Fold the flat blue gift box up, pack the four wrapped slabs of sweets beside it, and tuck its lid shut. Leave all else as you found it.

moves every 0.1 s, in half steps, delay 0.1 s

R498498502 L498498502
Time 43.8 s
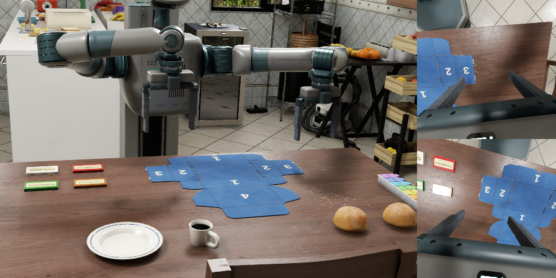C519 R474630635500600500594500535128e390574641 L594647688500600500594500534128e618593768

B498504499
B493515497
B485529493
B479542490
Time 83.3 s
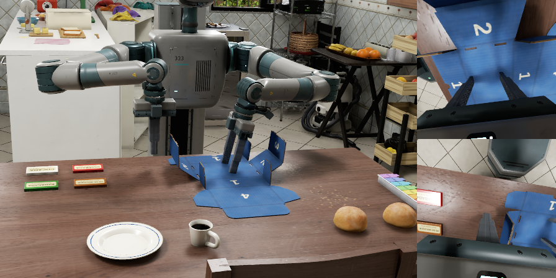C519 R460660666500600500596500528000e378603677 L522671671480598494528500404076e604610723

R553572583498500510500
R554568553
R543548530501500504500e549522480
R531526515
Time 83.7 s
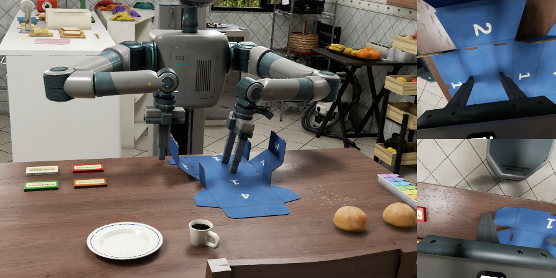C519 R466670678495600498596505527000e384608674 L522671671480598494528500404076e604610723

R525508508
R520500504
R514492503
R512484503
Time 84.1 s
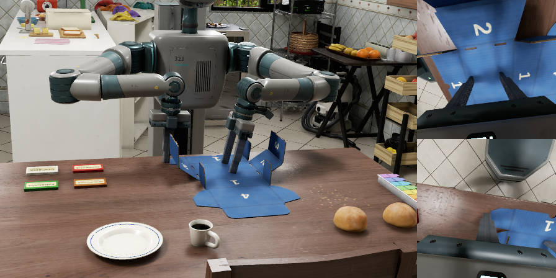C519 R469672680494600498596506527000e389609673 L522671671480598494528500404076e604610723

R513474505
R517468506
R521462507
R527460508501500496500
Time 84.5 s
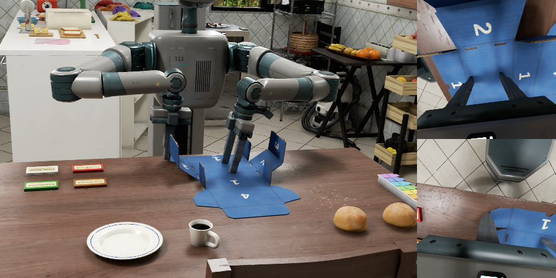C519 R470669680493600498596507527000e391608672 L522671671481598494527500404076e604610723

R535456510
R544456512501500494500
R562466518502500490500
R577478521503500484500
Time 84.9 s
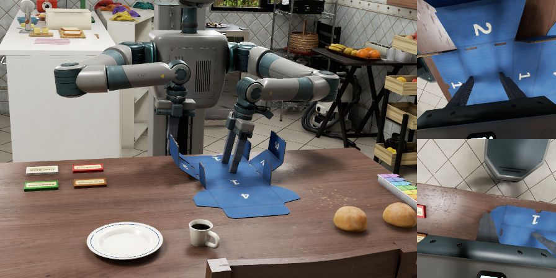C519 R474661681494600498596507527000e394603671 L522671671481598494527500404076e604610723

R587496525507500479500
R589512526508500473500
R579522524509500469500
R571538522509500467500
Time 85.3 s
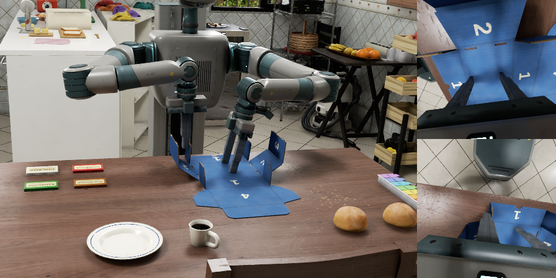C519 R487661684504600501596496527000e401604669 L522671671480598494527500404076e604610723

R560550517508500471500
R546556512505500479500
R529544508
R515528505501500494500
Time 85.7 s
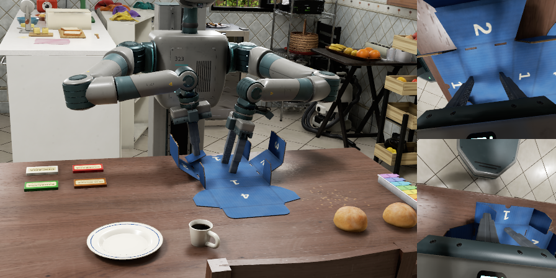C519 R496668687518598505595481527000e401613669 L522671671480598494527500404076e604610723

hold
R502504500
hold
hold
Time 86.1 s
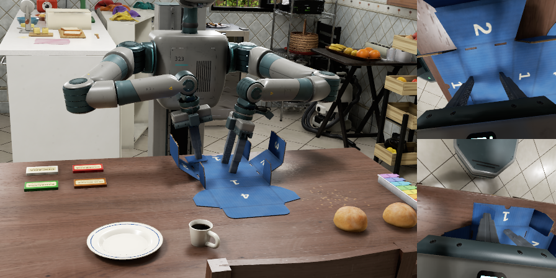C519 R497670687520598506594479527000e401616670 L522671671480598494527500404076e604610723

hold
hold
R500502498
R501502496
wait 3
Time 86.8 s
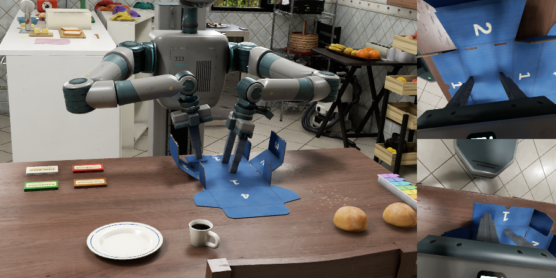C519 R497670687520598506594479526000e401616670 L522671671480598494527500404076e604610723

R487478495499500506500
R471454492495500511500
R450440485493500521500e503434495
R434444483492500529500
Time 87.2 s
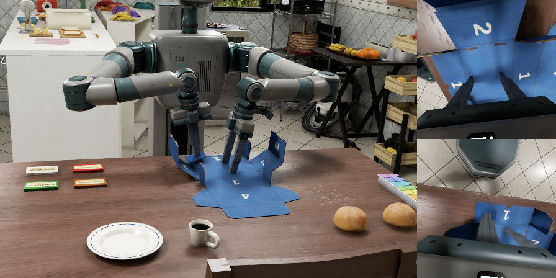C519 R495667686517599505595483527000e401614669 L522671671480598494527500404076e604610723

R424464483492500529500
R421484497492500525500
R423502542
R436514586
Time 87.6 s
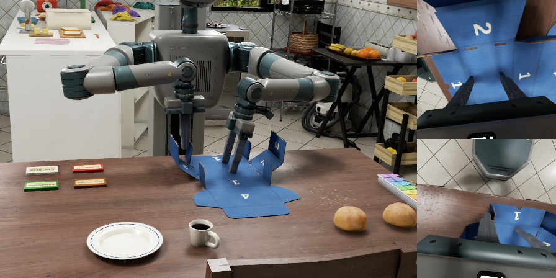C519 R483661685503600500596497527000e399605669 L522671671480598494527500404076e604610723

R479522596
R522524575
R544520534
R543512501
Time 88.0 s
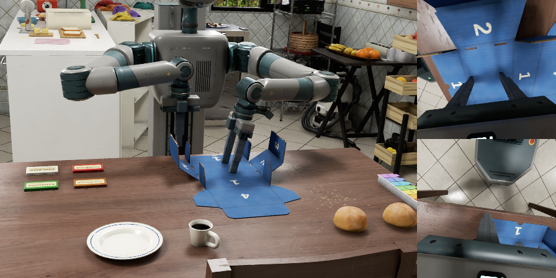C519 R480664698500600499596500527000e399605669 L522671671480598494527500404076e604610723

R528502484
R515494477
R509486477
R507480479
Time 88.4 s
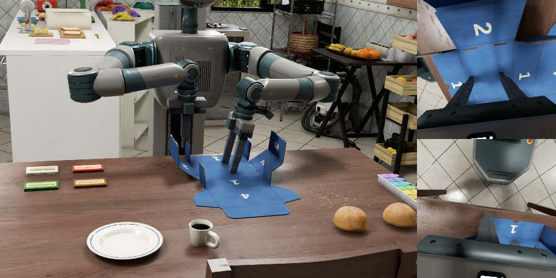C519 R485665696500600500596500527000e405606668 L522671671480598494527500404076e604610723

R507474479
R508470475500500500500
R509468469
R510466463
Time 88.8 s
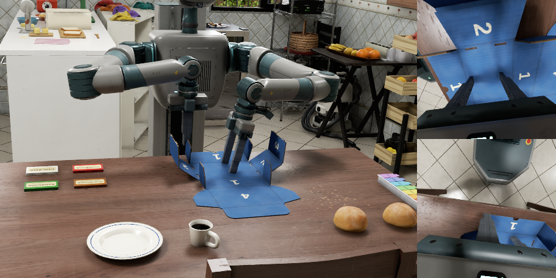C519 R485660693500600501596500527000e405604668 L522671671480598494527500404076e604610723

R512466454
R516468446
R518476436
R519486431
